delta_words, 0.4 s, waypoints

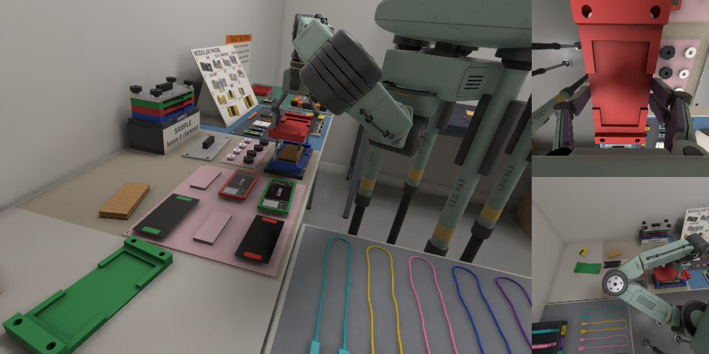R 104 258 831, 0 100 -1, -96 0 28, 92. Base. Camera 381, 4 46 89, 100 -9 0

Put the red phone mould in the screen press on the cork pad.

R right 8 down 10 away 24 tipaway 1 close 5 B500500500
